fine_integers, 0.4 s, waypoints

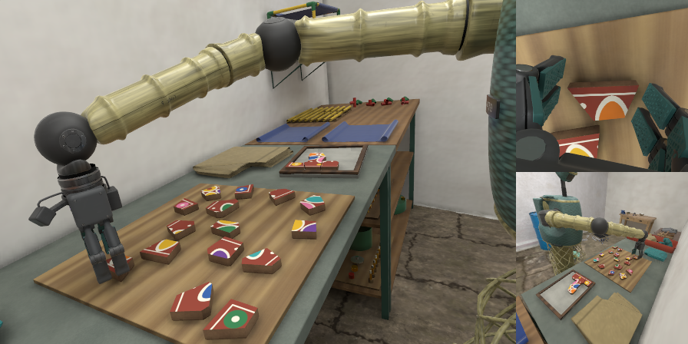R 820 236 45, 1 -1 -100, 85 -53 1, 84. Base. Camera 328 579 344, 41 -86 -31, -91 -38 -13
82014,23602,4493,27396,15179,33,8383,0,0,0

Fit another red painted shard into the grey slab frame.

81998,23553,3387,27395,15183,37,8386,5,0,-1
